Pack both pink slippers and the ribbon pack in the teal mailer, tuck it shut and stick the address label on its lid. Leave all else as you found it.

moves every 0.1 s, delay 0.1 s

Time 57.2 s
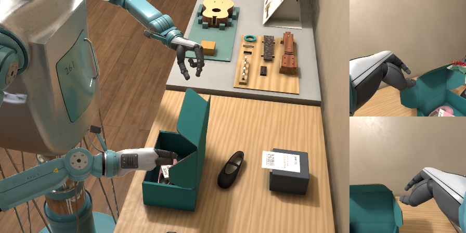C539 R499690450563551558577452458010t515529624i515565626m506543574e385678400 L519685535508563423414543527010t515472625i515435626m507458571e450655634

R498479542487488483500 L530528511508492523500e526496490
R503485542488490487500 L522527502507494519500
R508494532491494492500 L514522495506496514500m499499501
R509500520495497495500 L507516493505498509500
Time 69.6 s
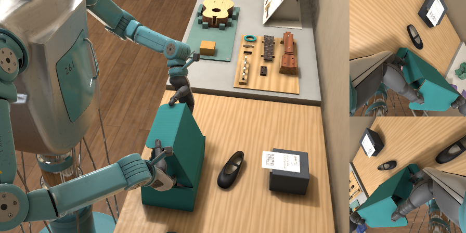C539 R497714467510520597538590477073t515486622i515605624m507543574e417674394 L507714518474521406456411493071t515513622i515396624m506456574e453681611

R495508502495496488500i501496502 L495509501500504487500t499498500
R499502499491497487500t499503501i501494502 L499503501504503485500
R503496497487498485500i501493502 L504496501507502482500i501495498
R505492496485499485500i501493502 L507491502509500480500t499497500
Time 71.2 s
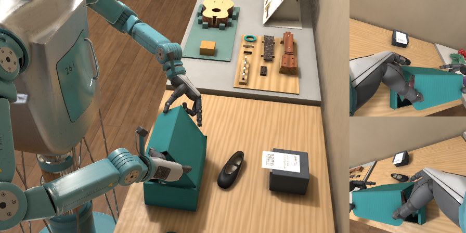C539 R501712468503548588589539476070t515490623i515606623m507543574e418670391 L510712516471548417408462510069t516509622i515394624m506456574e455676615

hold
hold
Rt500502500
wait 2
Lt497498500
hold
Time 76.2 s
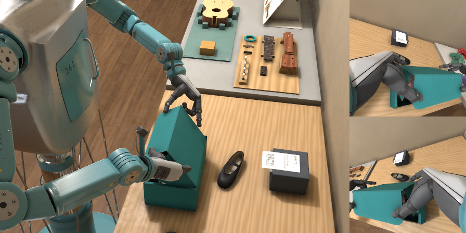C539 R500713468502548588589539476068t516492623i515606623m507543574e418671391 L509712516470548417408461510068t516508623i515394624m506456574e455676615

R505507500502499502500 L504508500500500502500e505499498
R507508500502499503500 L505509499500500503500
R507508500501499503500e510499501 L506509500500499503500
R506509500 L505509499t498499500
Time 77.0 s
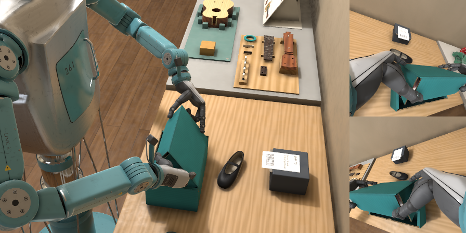C539 R504718468498545589587545479068t517491623i516606623m507543574e423671392 L513718516468546417411455510069t516509622i516394623m506456574e458677613

R495509501495500490500t498501500 L495509500501501488500
R492509502493499486500 L492509501501502485500
R491510502493499485500 L491510501501501484500
R492511502494499486500 L491510501500501484500i498502501
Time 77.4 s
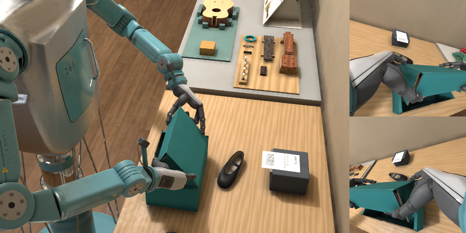C539 R503722468505551586593529478069t516491622i517607623m507543574e420673393 L511722516475551418405471511069t515508622i517393623m506456574e455679613

R492511502495499486500i498498500 L492510501500501485500
R493511502495500485500 L493511501500500485500i498504501
R494512501495500486500i498497500 L494512501500500485500i498505501
R495510501496500489500i498495501 L495510500500500488500t500499500
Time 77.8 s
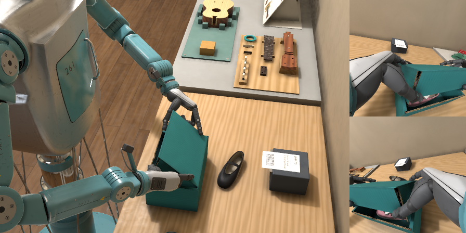C539 R500726469515555582597507477069t516492622i516608622m507543574e412679397 L509726516487556418401493512069t515508622i516392623m506456574e447682613

R496508500497500492500i498493502 L496507500500500492500i497505501
R497506500497501494500i498490503 L497506501500500494500t500499501
R497506500497501495500i498488503 L497506501500500494500i497505502
Ri498487503 Lt501499501i498506502
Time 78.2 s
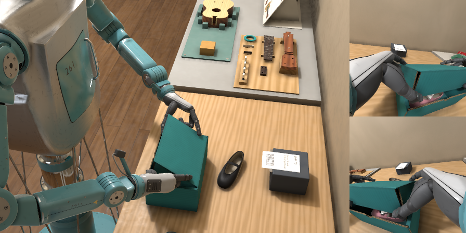C539 R500729469522556579597494477068t515491622i516605623m507543574e407682400 L508729516493557418401506512069t515509623i516393623m506456574e442685612

Ri498486503 Li498506501
Ri498486503 L499502500t501499500i498507501
Li498507501
R498503501500500501500i498487503 Li498508502
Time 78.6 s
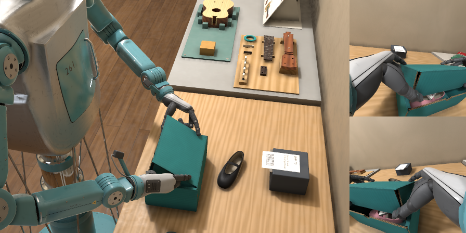C539 R500729469524557579597492476068t515491622i516602624m507543574e405684402 L508729516495557418401508512068t515509623i516394623m506456574e441685611

Li498510502
Li498512503
Li498513503
Li498515503
Li498514503
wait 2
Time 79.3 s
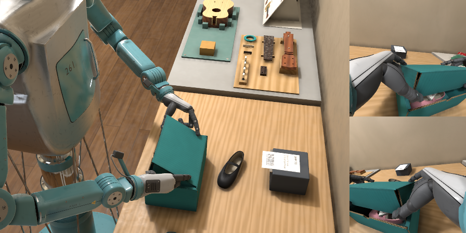C539 R500729469525556579597491476067t515490622i516602625m507543574e405684402 L508729516496557418401509512067t516509623i515397624m506456574e441685611

Ri498488502
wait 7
Rt500502501
hold
hold
hold
hold
hold
Ri497488502
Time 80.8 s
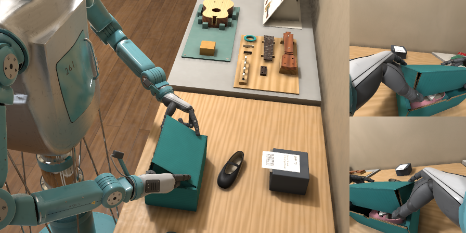C539 R500729469525556579597491476068t516490623i515602624m507543574e405684402 L508729516496557418401509512068t516509623i515397624m506456574e441685611

Rt500503500
hold
hold
R498503500
Ri498488502
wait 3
R494496501499499497500
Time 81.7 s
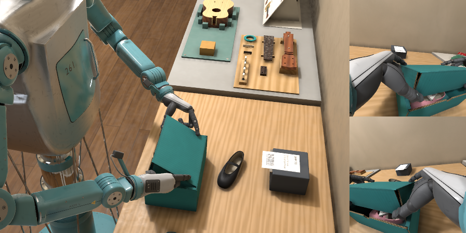C539 R500729469524556579597491476067t516491622i515602624m507543574e405684402 L508729516496557418401509512067t516509623i515397624m506456574e441685611

R489489501499498492500
R482485502498497492500 Lt499498500
R478486504498496494500t499498501i500494501
R476486505498496495500t499496501i501497501
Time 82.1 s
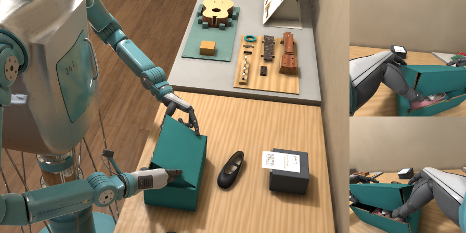C539 R494724470527556578596481480061t516492623i513592626m507543574e400683402 L508729516495557418401509512068t516510623i515397624m506456574e441685611

R475487505498496496500t500496500i502498501
R474489505498494498500i502500501
R474492505498493502500i501500500
R478500504498494507500i501500500 L496501501
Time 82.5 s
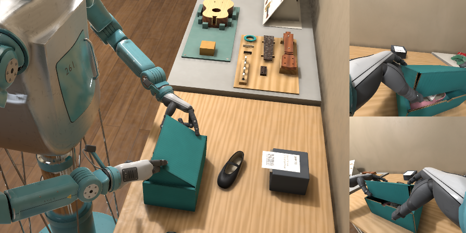C539 R484719471524557578596476487066t515488623i515594627m507543574e392680399 L508729516495557418401509512068t515510622i515398624m506456574e441685611

R484508503499497510500i501500500 L493499502
R488513502500499512500i500499500 L490496502t502497501
R490514502500499513500i499499500 L488494503t502498501i499510502
R493514501500499512500 L493488509
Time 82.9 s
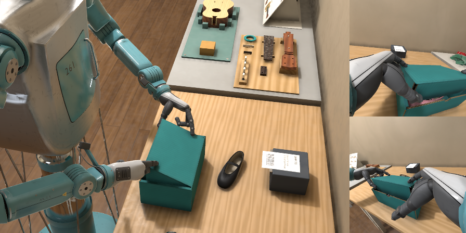C539 R477722473513561578599490491068t515488623i517598626m507543574e392675395 L505728517495557418401508512064t514510622i514405626m506456574e438685612

R496513501501500511500i499498500 L501481515t501490503i500506501
R498512501501500510500 L505475521499498502500t500493502i501503499
R498512500501500509500i498498500 L506473523498496505500t500495501i501504498
R499511500502500509500 L507476522495490511500t500501500
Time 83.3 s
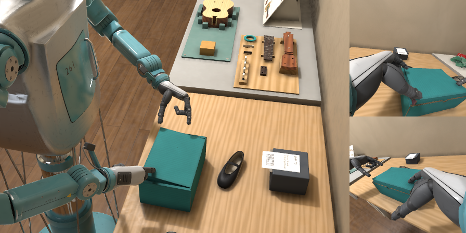C539 R475727473503561579600505492068t515488623i516598626m507543574e396674393 L505720524495556418401506510053t515503625i515413627m506456574e436681618

R500511500502500509500i498497500 L509480519493485516500t500501500i500506499
R501507500501500506500 L511484517492482520500t500501500i500511500
R500502499i499497501 L514486515492481521500i500512500
R498491497 L518490514492481521500t500501500i500512500e495510489
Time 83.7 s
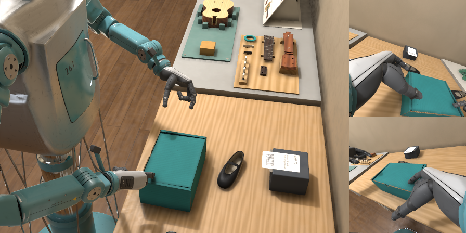C539 R475730473498559580599514492067t515488623i516597626m507543574e401674392 L509711532501547412402482489050t515504625i515422625m506456574e430679620

R498480493499499501500t500508502i498493502 L521493513491481520500t500495501i501502500
R501471490495497497500t500510502i500496500 L524496512491481520500t500489501i501505499m500500498
R502469488491494493500i500500499e505476483 L525499511491481521500t500496500i500503500m500500501
R504472488486490490500t500505500e508476484 L527500510490482521500t500494499m500500501
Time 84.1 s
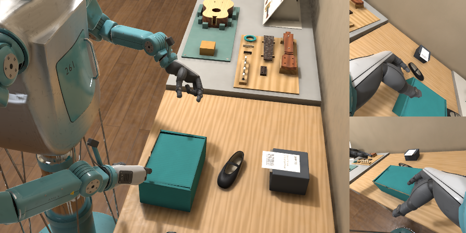C539 R474722470497563577599512494057t516495625i515591627m507543574e400669388 L518708537513538408419451468040t515498626i516429625m506456573e430684615

R507477487483488488500t499503500i500501499e510480487 L529502511490482520500t500494499m500500501
R510482487482488486500t499503499i500498499e510484491 L529503512490482520500t500491499
R513486486482488485500t499504500i500497500 L529504513489482520500t500489500
R515489486482488485500t500504500i500496500 L528503513488482520500t500488500
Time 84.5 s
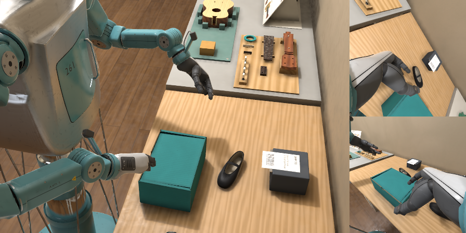C539 R478714463499581559599494510053t515500624i515592625m507543574e404660383 L531709542528529408447425460031t515490624i515431625m506456574e437689608

R516493485482488485500t500505500i500495500 L527503515488482520500t500487500
R517495485483489484500 L525502517488483521500t500499500i500502500
R518497485483489484500t500504500i500496500 L523500518487484520500t500496499i501507499m500500499
R518497485482489484500t500504500i500495500 L520498518487484519500t500497500i500501500m499500500
